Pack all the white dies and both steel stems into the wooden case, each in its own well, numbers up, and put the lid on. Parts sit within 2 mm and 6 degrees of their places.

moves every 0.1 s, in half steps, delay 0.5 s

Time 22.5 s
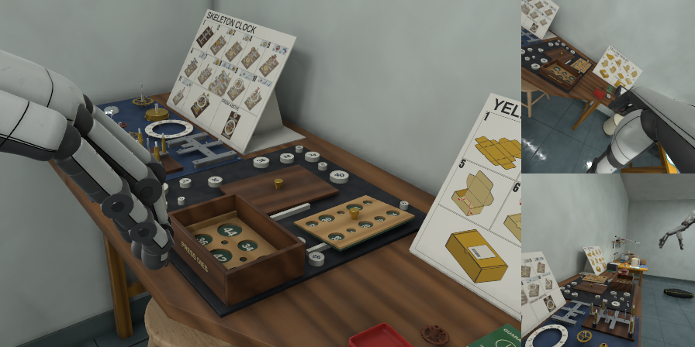C527 R456556332500600500587500550136t521485675i530648677m506649678r482650673l460647646e332496343

hold
B503502500
B511505500
B522511500
B533516500
B541521500
B547524500
B553527499
B557528499
B557529500
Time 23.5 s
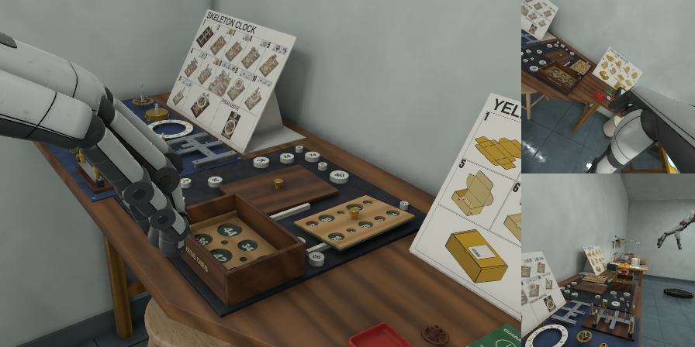C527 R460556337500600501587499550136t521484675i530648677m506649678r482650673l460647646e335496347

B556528500
B551526500
B547523500
B539520500
B530515499
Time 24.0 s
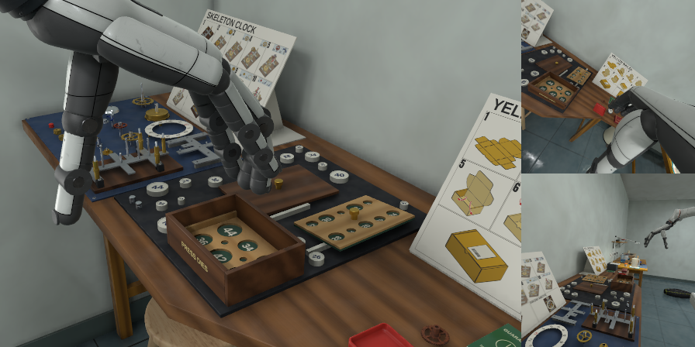C527 R477556364500600501587499550136t521484675i530648677m506649678r482650673l460647646e352496372

R497498497 B520510499
B509504500
hold
hold
hold
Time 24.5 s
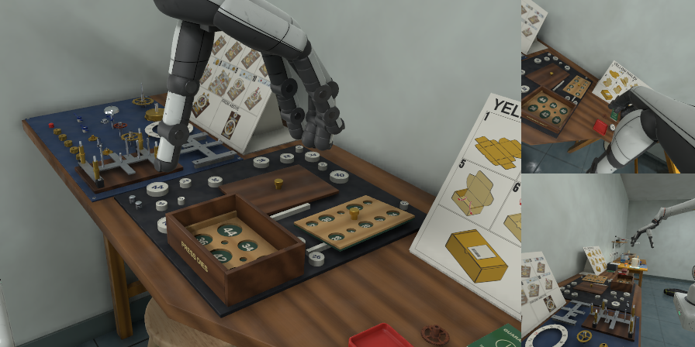C527 R493556388500600500587500550136t521484675i530648677m506649678r482650673l460647646e368496397

hold
hold
hold
Ri501500500m501500500r500478502l501493503
Ri503500500m502500500r501439488l503462509
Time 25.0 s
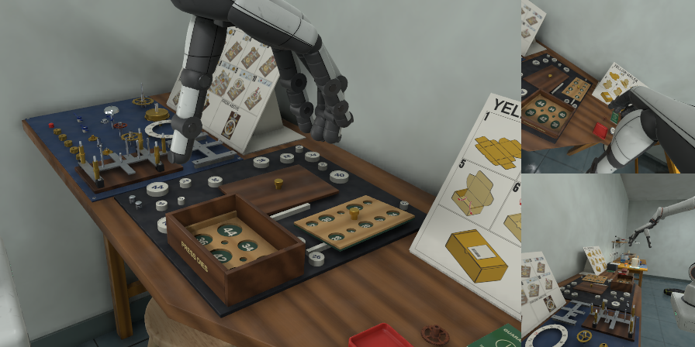C527 R495556391500600500587500550136t521484675i530648677m506649678r482650673l460647646e372496402

Ri503500500m503500500r503413448l509419487
Rr503435425l509418448
Rr502474439l505453435
Ri501500500r501498472l501491458
Rl501503483
Rt500501500i500496501m500498500r501500498l501502493
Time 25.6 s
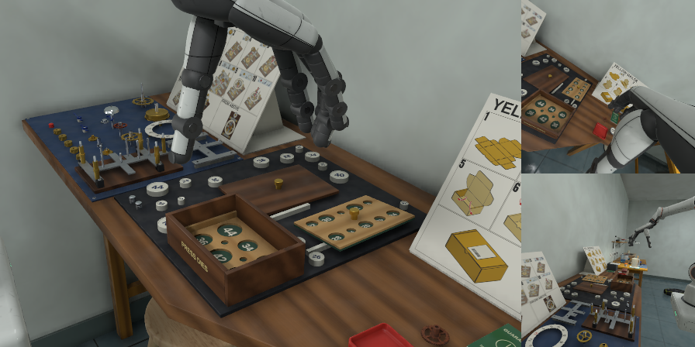C527 R495556391500600500587500550136t521485675i530648677m506649678r482635674l461641649e372496402

Rt500507502i500490501m500493500
Rt500512501i500486501m500488500r500500499
Rt500515501i500489500m500488500
Rt500511500i500490500m500488500
Rt500510500i500490500m500488500
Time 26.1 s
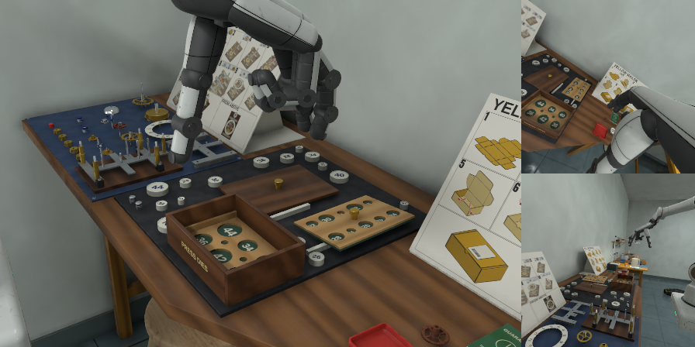C527 R495556391500600500587500550136t521484675i534648677m509649678r486557595l469555589e372496402

Rt500511500i500489500m500488500
Rt500511500i500489500m500488500
Rt500510500i500489500m500488500
Rt500509500i500489500m500488500
Rt500509500i500488500m500488500
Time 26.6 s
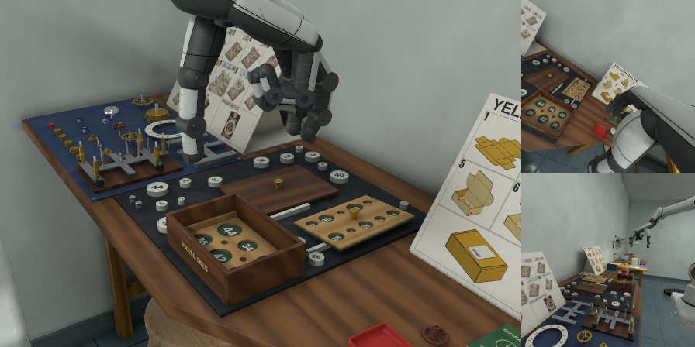C527 R495556391500600500587500550111t522500677i533631678m509634678r486557594l470556585e372496402

Rt500509500i500495500m500489500
Rt500510500i500495500m500495500
Rt500501500
Rt501511498i500490498m500494498r500500497l500500498
Rt500502500i500499500m500499500r499500500l501500500
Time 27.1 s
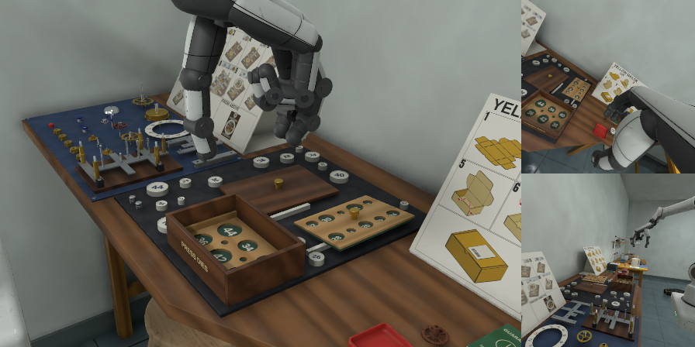C527 R495556391500600500587500550076t521516677i533613678m509614678r486557594l470556585e372496402

Rt500510498i500496499m500496499r500500499l501500499
Rt499498501i500504501m500502501r500500501l500500501
Rr500500501l500500501
R494496509500498500500
R489492522500496500500t500499500
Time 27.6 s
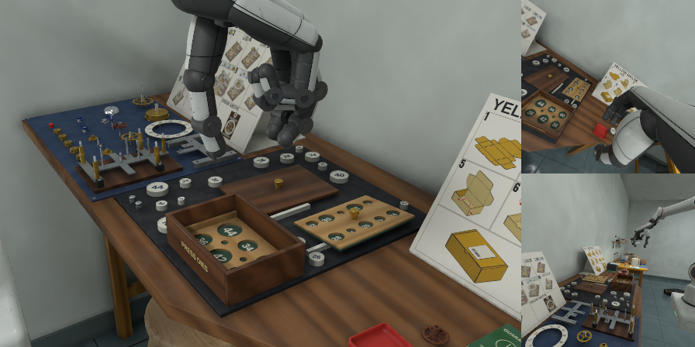C527 R495556391500600500587500550055t522527677i533603678m509604678r486557593l470556584e372496402

R478506544500490500500
R468530562500484500500
R462546571500478500500
R461552573500476500500
R463556574500474500500
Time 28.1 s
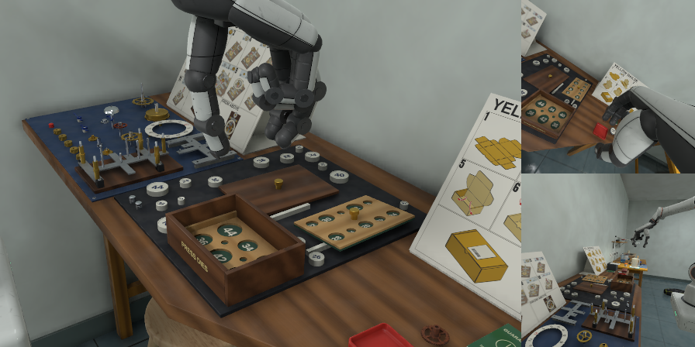C527 R495556391500600501587500550053t521529677i533604678m509603678r486557594l470556585e371496402

R463556574502474500500
R463556574502472500500
R463556574502472500500
R463556574502472500500
R461556573502470500500
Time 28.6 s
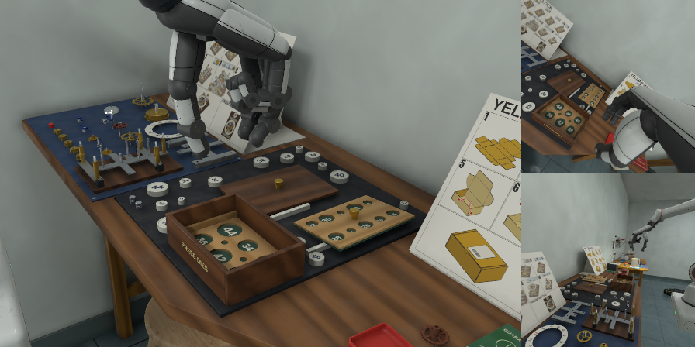C527 R487564408500600500577500563053t521529677i533604678m509603678r486557594l470556585e363498403

R461556573502470500500
R463558574504472501500
R464558572504472501500
R464556572502474500500
R463556574502474500500
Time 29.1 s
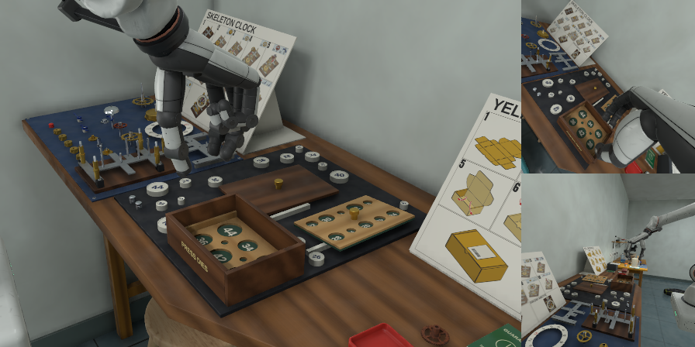C527 R477580428500600499558501581053t521529677i533604678m509603678r486557594l470556585e360498400

R463556574504476499500
R468550561504480499500
R475540548502486500500
R485526531502492500500
R492518519504496501500
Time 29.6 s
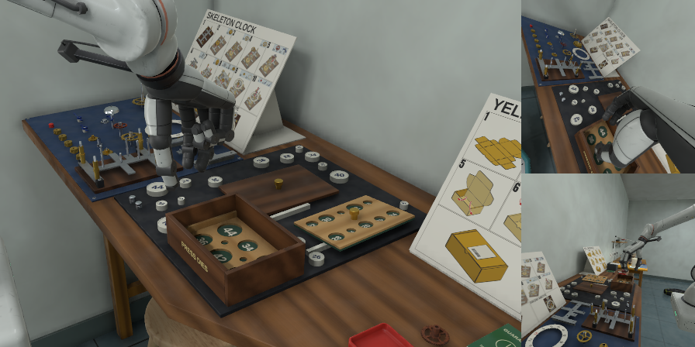C527 R466596448500600499535501594053t521529677i533604678m509603678r486557594l470556585e365497396

R496508507504498499500
hold
hold
hold
hold
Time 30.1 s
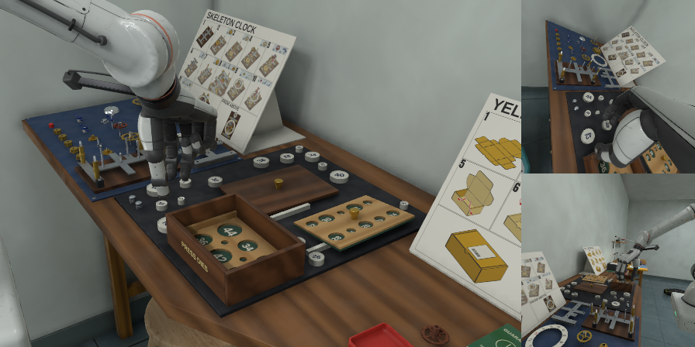C527 R459608463500600498519502598053t521529677i533604678m509603678r486557594l470556585e373496397

hold
hold
hold
R500498498
hold
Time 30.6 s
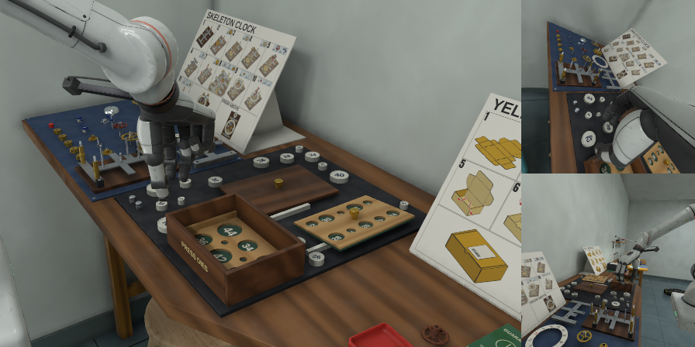C527 R458609465500600500518500598053t521529677i533604678m509603678r486557594l470556585e373496397

hold
R495520497t500502500i500497500m500499500
R491542496t500504500r500500499
R489550495t501513498i500493499m500494499r500501497l501500497
R491550496t500504500i500497500m500498500r500500499l501500500
R493548496502500500500t500498500i500501500r500500501
R495546497
R498536498
R500524498
